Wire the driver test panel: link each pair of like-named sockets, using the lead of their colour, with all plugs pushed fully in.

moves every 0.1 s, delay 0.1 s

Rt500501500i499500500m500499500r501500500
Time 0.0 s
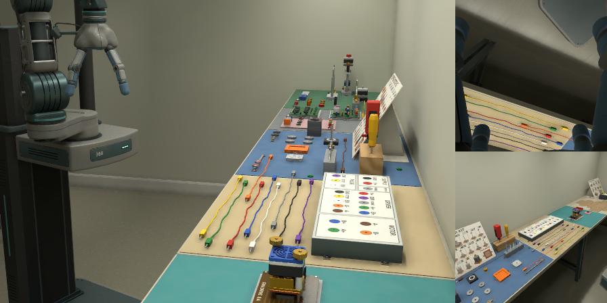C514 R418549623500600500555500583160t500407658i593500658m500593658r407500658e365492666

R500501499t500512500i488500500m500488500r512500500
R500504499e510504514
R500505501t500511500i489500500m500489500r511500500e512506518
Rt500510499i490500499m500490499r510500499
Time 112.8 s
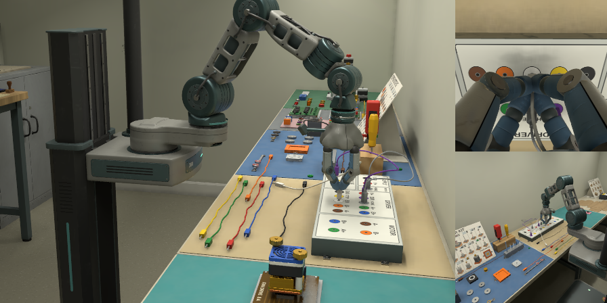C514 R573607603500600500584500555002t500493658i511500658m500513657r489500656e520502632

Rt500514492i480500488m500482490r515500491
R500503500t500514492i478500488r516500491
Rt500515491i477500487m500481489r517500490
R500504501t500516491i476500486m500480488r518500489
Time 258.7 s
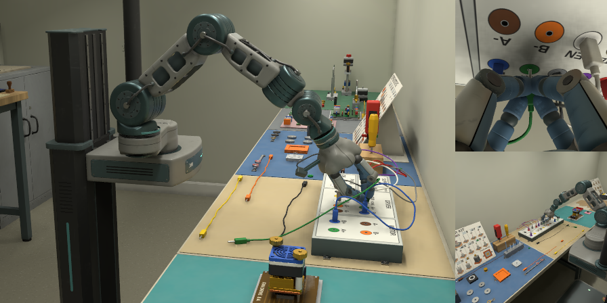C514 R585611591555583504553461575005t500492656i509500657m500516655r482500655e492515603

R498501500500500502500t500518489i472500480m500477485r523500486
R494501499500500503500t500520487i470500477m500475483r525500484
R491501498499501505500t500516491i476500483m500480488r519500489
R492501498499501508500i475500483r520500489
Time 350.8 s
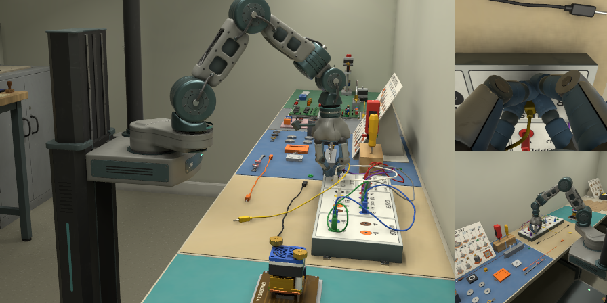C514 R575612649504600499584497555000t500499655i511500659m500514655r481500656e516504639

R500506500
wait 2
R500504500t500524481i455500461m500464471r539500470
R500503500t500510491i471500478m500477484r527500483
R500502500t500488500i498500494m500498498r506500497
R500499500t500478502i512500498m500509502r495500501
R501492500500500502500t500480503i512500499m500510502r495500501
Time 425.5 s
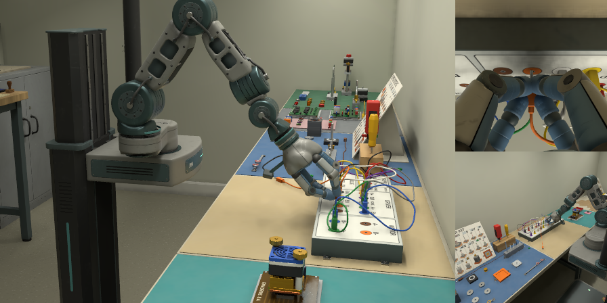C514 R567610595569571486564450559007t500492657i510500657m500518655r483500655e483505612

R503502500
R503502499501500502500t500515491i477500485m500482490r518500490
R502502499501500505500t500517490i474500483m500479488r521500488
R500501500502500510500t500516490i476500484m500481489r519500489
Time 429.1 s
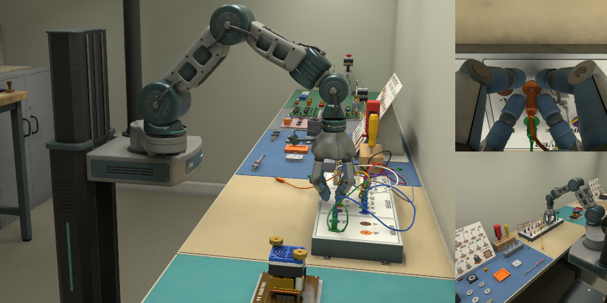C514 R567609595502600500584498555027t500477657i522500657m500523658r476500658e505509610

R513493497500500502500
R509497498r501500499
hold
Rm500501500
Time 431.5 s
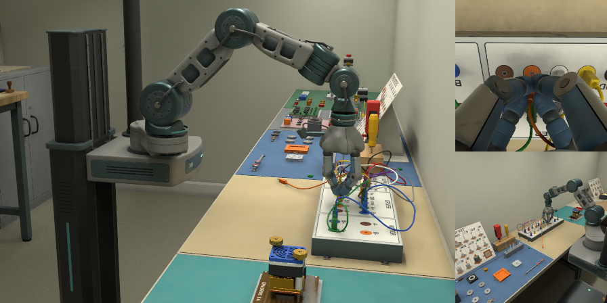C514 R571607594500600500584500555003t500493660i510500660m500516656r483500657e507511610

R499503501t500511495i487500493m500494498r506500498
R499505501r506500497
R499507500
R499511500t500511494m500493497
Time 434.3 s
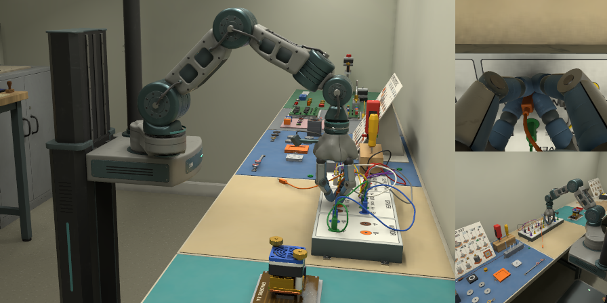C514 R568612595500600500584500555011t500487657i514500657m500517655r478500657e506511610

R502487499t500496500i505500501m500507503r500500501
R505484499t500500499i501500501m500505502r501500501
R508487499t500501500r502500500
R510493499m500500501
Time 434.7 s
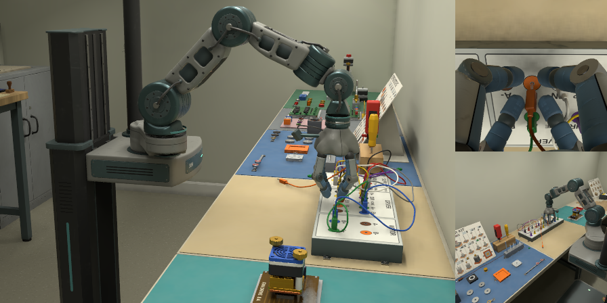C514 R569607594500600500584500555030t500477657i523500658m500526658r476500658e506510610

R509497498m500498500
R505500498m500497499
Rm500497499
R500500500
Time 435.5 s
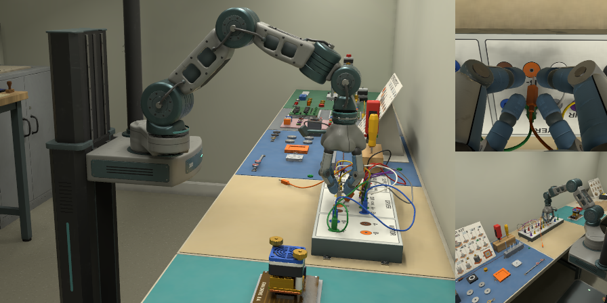C514 R572606594500600500584500555021t500480658i519500658m500520658r480500657e508511610

Rt500505500i494500500m500494500r505500500
Rt500505500i494500500m500494500r505500500
Rt500505500i494500500m500494500r505500500
Rt500505500i494500500m500494500r505500500
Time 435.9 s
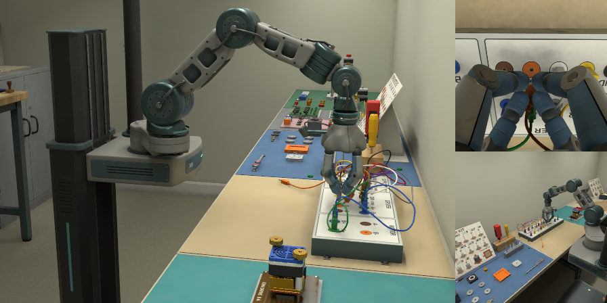C514 R572606594500600500584500555009t500486658i513500658m500514658r485500658e508511610

Rt500506500i493500499m500494499r505500500
Rt500506500i493500499m500493499r505500500
Rt500507499i491500498m500492498r506500499
Rt500508498i491500498m500491498r507500499
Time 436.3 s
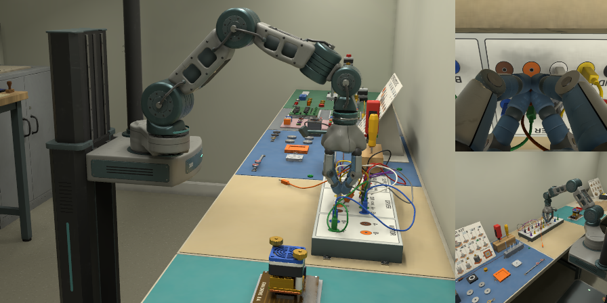C514 R572606594500600500584500555003t500489659i511500660m500511660r488500659e508511610

R499500500t500509498m500490498r508500499
R498501500r509500498
R497501500t500507497i490500496m500491496r508500497
R497502501t500516491i478500488m500478488r520500489
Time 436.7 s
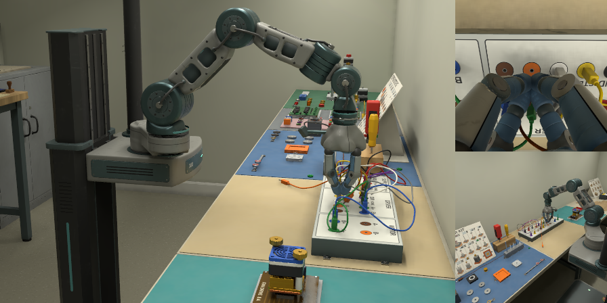C514 R572606594500600500584500555001t500490661i511500662m500510662r489500661e508511610

R497505501t500525484i464500476m500465476r534500477
R498508501t500504497i495500496m500496496r505500497
R499510501t500503497i496500496
R500510500t500503497i497500496r504500497
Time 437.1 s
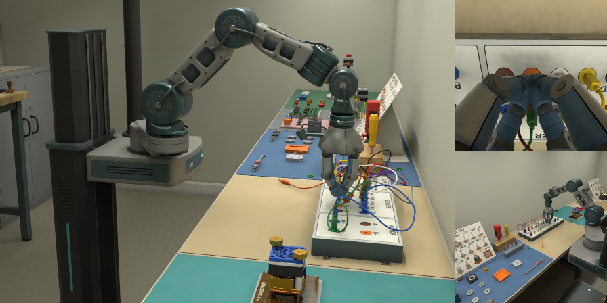C514 R571609594500600500584500555001t500490660i511500661m500510661r489500660e508511610

R500509500t500517492i477500488m500477488r521500489
R500506500t500527485i462500476m500463476r535500476
Rt500534477i452500462m500454463r544500463
Ri452500461m500455463r544500464
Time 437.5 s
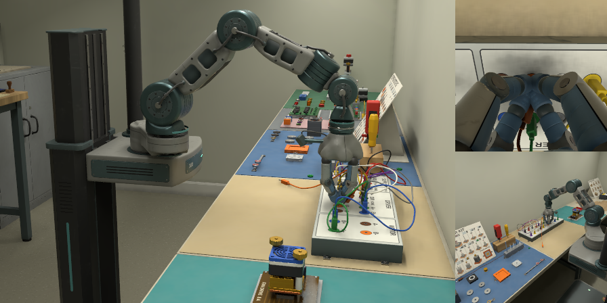C514 R571612594500600500584500555000t500491660i510500661m500507659r491500659e509512610

Rr543500464
Rm500456463
Rt500502498i497500497m500499498r503500498
Rr502500498
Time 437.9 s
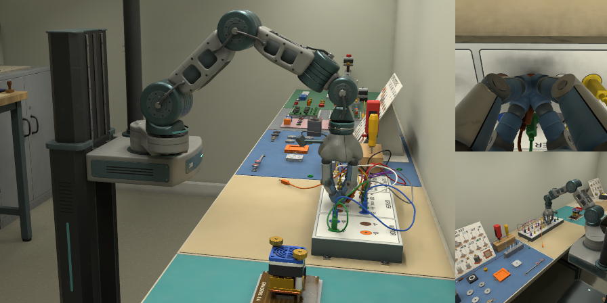C514 R571612594500600500584500555000t500492660i510500661m500508660r491500660e509512610

Rt500501498i497500497m500499498
Rt500519490i472500484m500474485r525500485
Rt500529482i458500470m500460471r539500472
Rt500533478i452500462m500454463r545500464
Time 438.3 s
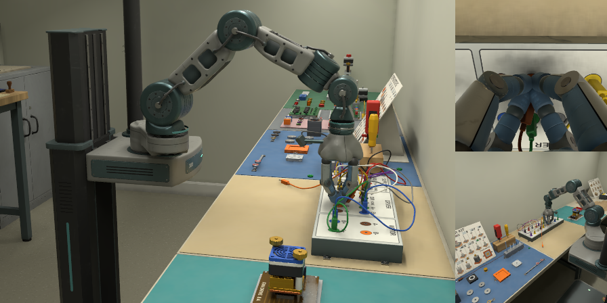C514 R571612594500600500584500555000t500491659i511500660m500509659r489500659e509512610

Rr544500464
hold
Rt500532478i453500461r544500464
Rt500503498i494500496m500496497r506500497
Rt500501498i497500497m500499498r503500498
Rt500501498i497500497m500499498r503500498
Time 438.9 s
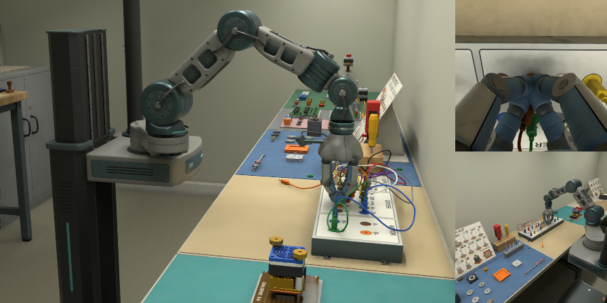C514 R571612594500600500584500555000t500491659i512500661m500510660r488500660e509512610

Rt500514493i478500489m500480490r519500490
Rt500525486i463500476m500465477r534500477
Rt500525485i461500474m500464475r536500475
R500498500t500512491i477500484m500479485r521500485
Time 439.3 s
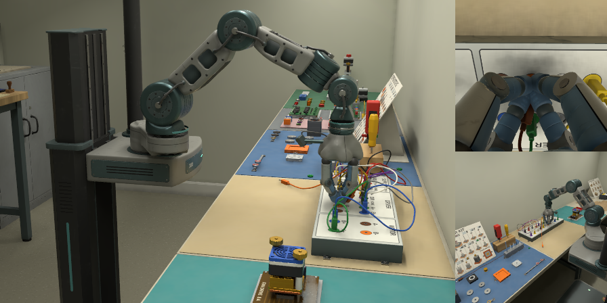C514 R571612594500600500584500555000t500492659i510500660m500508659r489500659e509512610

R500496500t500493497i501500494m500504495r498500495
R500494500t500480500i515500497m500518498r485500498
R500492500t500483500i515500498r485500499
R502489500
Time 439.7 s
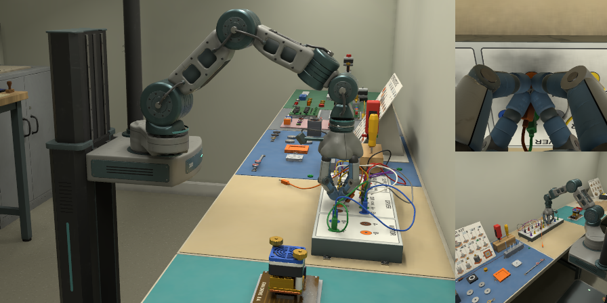C514 R571609594500600500584500555023t500478658i520500657m500519657r480500657e508511610

R504488499
R507490499i502500500r499500500
R507493498
R505496499
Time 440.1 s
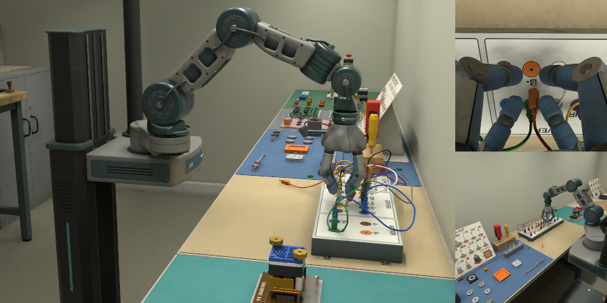C514 R573605594500600500584500555033t500474657i526500657m500526657r474500657e509511610

hold
R500500500
hold
hold
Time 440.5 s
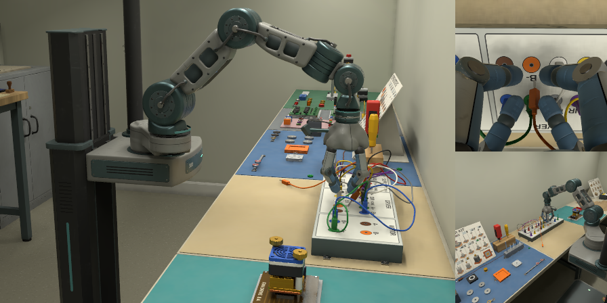C514 R573605594500600500584500555033t500474657i526500657m500526657r475500657e509511610

R501501498504495496500
R502503497508490491500
R501503495509489489500
R502503496510488488500
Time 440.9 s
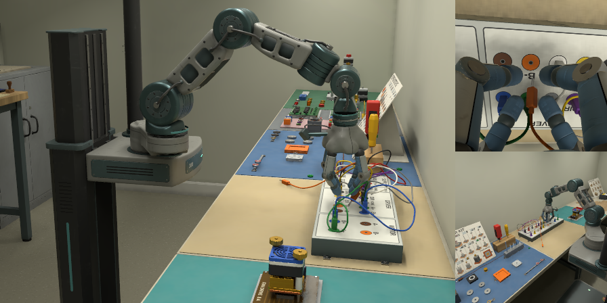C514 R574606593510599509576487563033t500474657i526500657m500526657r475500657e505511606

R503503497510488488500
R502503495510488488500
R503503496510488488500
R503503496509489489500
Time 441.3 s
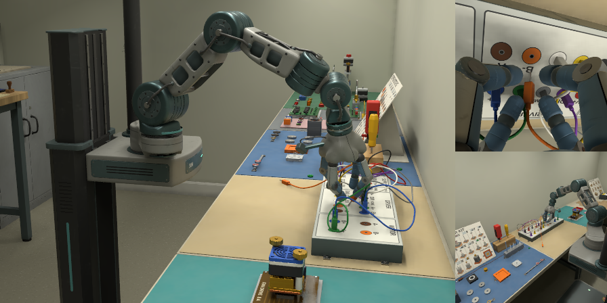C514 R576607592523594525560466572033t500474657i526500657m500526657r475500657e502514597

R502503497506493493500
R502503498
R503505501
R503508502
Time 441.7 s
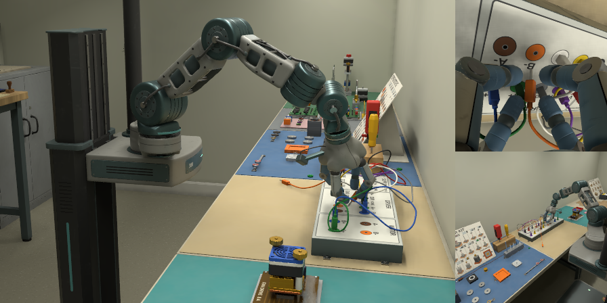C514 R577608591527591531553459574033t500474657i526500657m500526657r475500657e502517593

R501507502
hold
Rr499500501
Rt500505500i495500500m500495500r504500500
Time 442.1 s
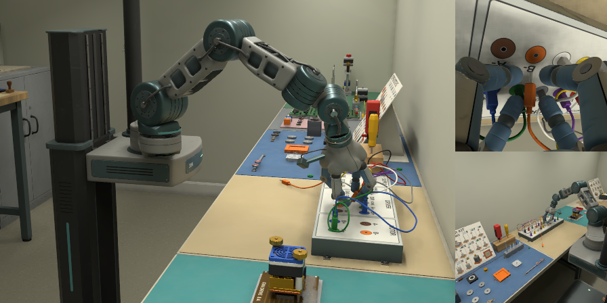C514 R578610592527591531553459574033t500474657i526500657m500526657r475500657e503517593

hold
Rm500495500r505500500
Rt500505500i495500500m500495500r505500500
Rt500505500i495500500m500495500r505500500
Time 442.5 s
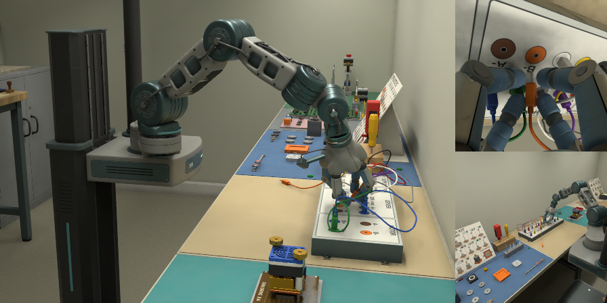C514 R577610592527591531553459574023t500479657i521500657m500521658r479500658e503517593

Ri495500500m500499500r499500500
Rt500505500i495500500m500500499r499500500
Rt500505500i495500500
Rt500505500i495500500
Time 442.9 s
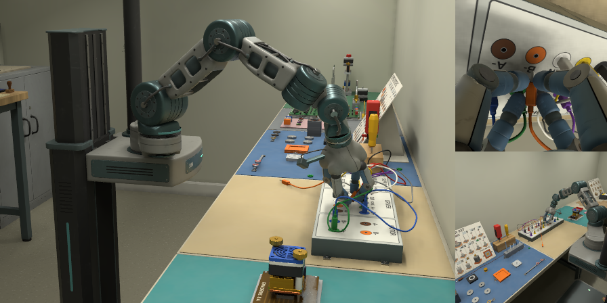C514 R577610592527591531553459574017t500486657i515500657m500521658r479500658e503517593

Rt500505500i495500500
Rt500505500i495500500
Rt500505500i495500500
Rt500506499i494500499
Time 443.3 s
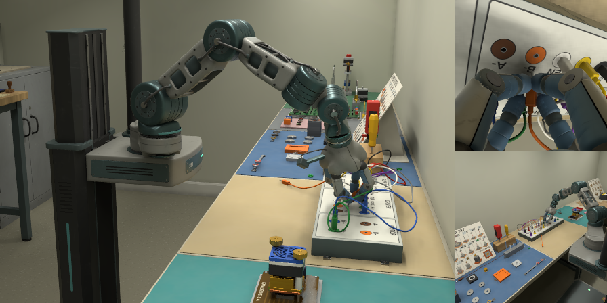C514 R577610592527591532553459574013t500490658i512500659m500521657r479500658e503517593

Rt500507499i493500499
Rt500508499i497500499
R501500500t500505498i493500497m500497499r504500499
Rt500509495i486500493m500490497r511500496
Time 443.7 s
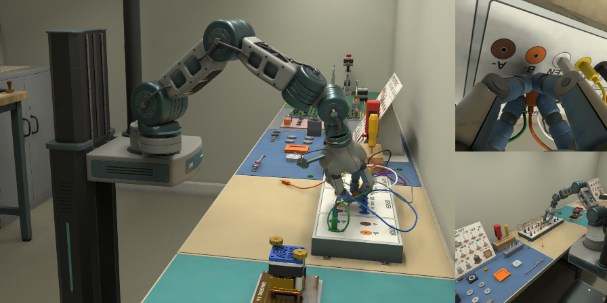C514 R578610592527591532553459574011t500492660i512500660m500521657r479500658e503517593

Rt500510494i484500492m500489496r512500495
Rt500511494i484500492m500489496r512500495
Rt500511494i483500491m500488495r512500495
Rt500512493i482500490m500487494r513500494
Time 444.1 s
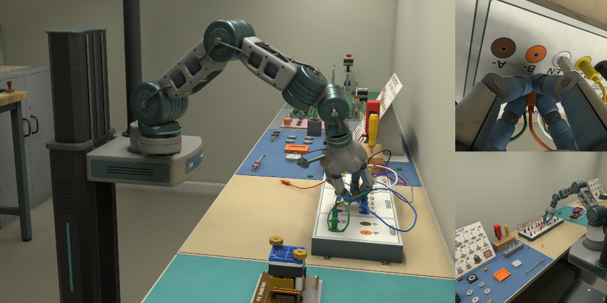C514 R578610592527591532553459574008t500492659i511500660m500519657r482500657e503517593

Rt500513492i481500489m500486493r514500493
Ri479500489m500485493r515500493
Rt500514492i478500488m500484492r516500492
Rt500515492i477500487m500483491r517500491
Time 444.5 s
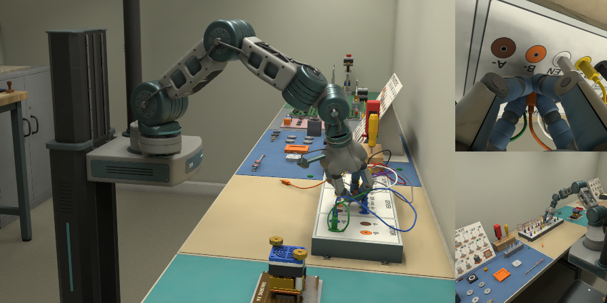C514 R578610592527591532553459574007t500492659i510500660m500519657r482500657e503517593

Rt500516491i476500485m500482490r518500490
Ri475500485m500481490r519500490
Rt500517490i474500484m500480489r520500489
Rt500518489i473500482m500479488r521500488
Ri472500482m500478488r522500488
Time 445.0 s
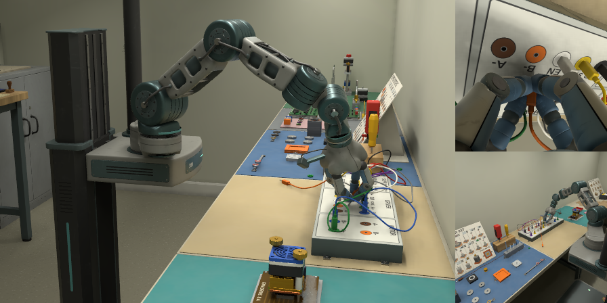C514 R578610592527591532553459574007t500493659i510500659m500518657r483500657e503517593

Rt500519489i471500481m500477487r523500487
Rt500517490i474500484m500479489r520500489
Rt500519489i471500481m500477487r523500487
Rt500521487i468500479m500474485r526500485
R500500500t500522486i467500477m500473483r527500483
R499496499t500523485i466500475m500472482r528500482
R497493498499501500500t500520487i469500479m500475485r525500485
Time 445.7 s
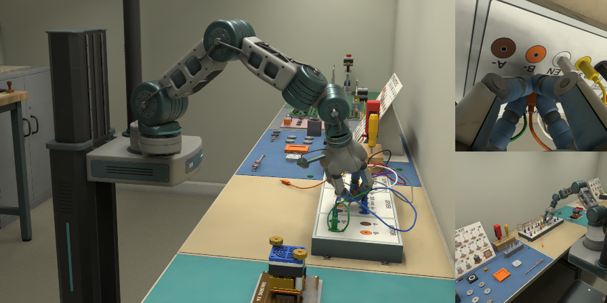C514 R578610592527591532553459574006t500493658i510500659m500518657r483500657e503517593

R495493500496506500500t500517490i474500483m500480489r520500489
R494495504493511500500
R493495506491513500500t500518489i472500482m500478488r521500488
R492496505491513500500t500520488i470500480m500475486r524500486
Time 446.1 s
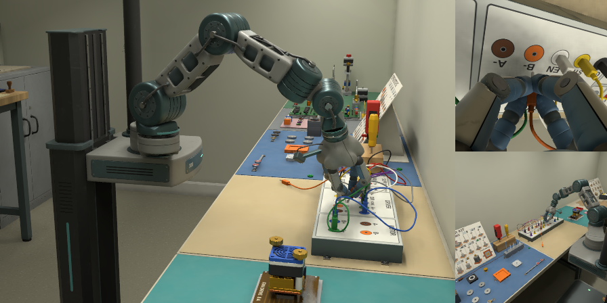C514 R576607592530593522561463570006t500493658i510500659m500518657r483500657e497510599

R493496505491514500500t500522486i467500477m500473483r527500483e485487521
R494496505490514500500i466500475m500471482r528500482
R494496505490513500500t500522485
R494497505491512500500
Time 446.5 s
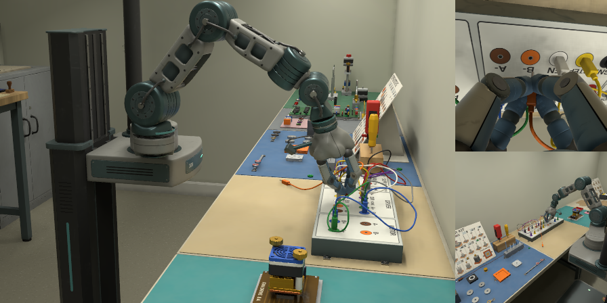C514 R573606593533594503574472561006t500493658i510500659m500518657r483500657e492505608

R496498503494508500500i466500476
Rt500520488i469500479m500474485r525500485
Rt500517491i474500484m500480489r520500489
hold
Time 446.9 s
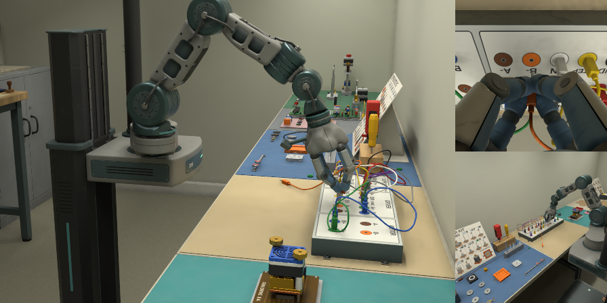C514 R571605594533594493580476555006t500493658i510500659m500518657r483500657e491504611

R500501500500500499500t500517490
R496504501499500494500
R491508501498500489500
R489508501497500486500t500518489i472500482m500478488r521500488
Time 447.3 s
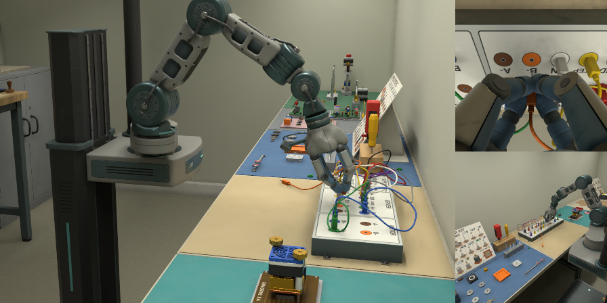C514 R570606594538592492578472556006t500493659i510500660m500518657r483500657e488503612

R490508501497500487500
R494505501499500492500t500517490i473500483m500479489r520500489
hold
hold
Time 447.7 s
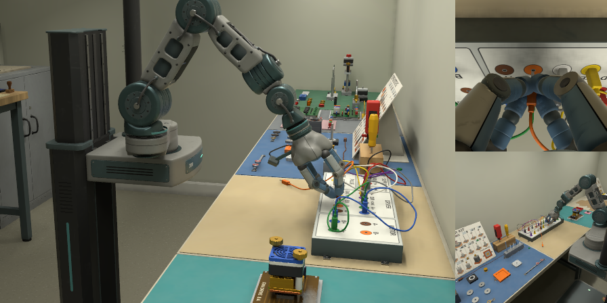C514 R567609594552585489574462556006t500493659i510500660m500518657r483500657e484502612

hold
R497503501499499497500
R495505502498499493500m500479488
R497505501497500490500
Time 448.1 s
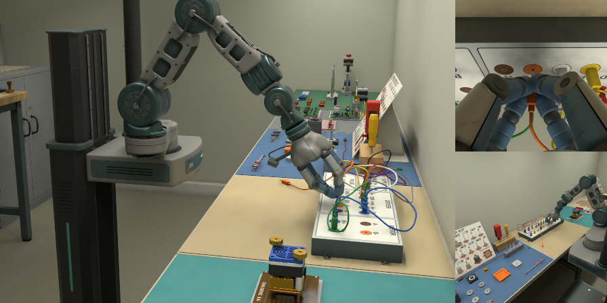C514 R567610595554583489572461557006t500493659i510500660m500518657r483500657e483502612

R500504500498500490500
R502503500499500494500
R503503499
R504502500500500501500
